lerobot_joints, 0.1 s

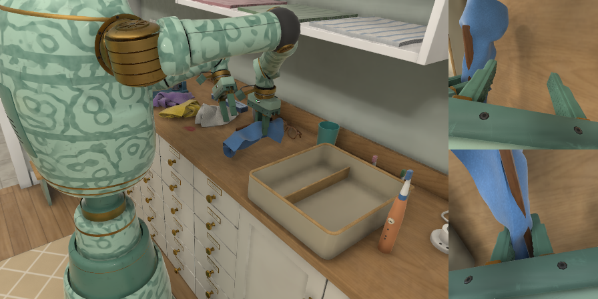R joints 102 12 -129 78 -90 65 -139, 515 -93 93, 1 0 -100, 2 100 0, 20. L joints 40 9 -28 84 102 -120 66, 472 26 111, -14 -60 -78, 18 76 -62, 70. Torso joints 388. Base. Camera -200 -851 600, 52 70 -49, 81 -58 3
{"right_j1.pos": 102.5, "right_j2.pos": 11.9, "right_j3.pos": -129.3, "right_j4.pos": 77.9, "right_j5.pos": -89.9, "right_j6.pos": 64.8, "right_j7.pos": -138.5, "right_grip.pos": 18, "left_j1.pos": 40.3, "left_j2.pos": 8.8, "left_j3.pos": -28.5, "left_j4.pos": 83.7, "left_j5.pos": 102.4, "left_j6.pos": -120.0, "left_j7.pos": 65.9, "left_grip.pos": 64, "t1.pos": 387.7, "forward.pos": 0.0, "left.pos": 0.0, "turn_left.pos": 0.0}

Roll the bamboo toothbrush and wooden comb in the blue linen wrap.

{"right_j1.pos": 103.9, "right_j2.pos": 14.6, "right_j3.pos": -129.6, "right_j4.pos": 79.9, "right_j5.pos": -89.9, "right_j6.pos": 65.1, "right_j7.pos": -139.8, "right_grip.pos": 13, "left_j1.pos": 40.3, "left_j2.pos": 8.8, "left_j3.pos": -28.5, "left_j4.pos": 83.7, "left_j5.pos": 102.4, "left_j6.pos": -120.0, "left_j7.pos": 65.9, "left_grip.pos": 64, "t1.pos": 387.7, "forward.pos": 0.0, "left.pos": 0.1, "turn_left.pos": 0.0}
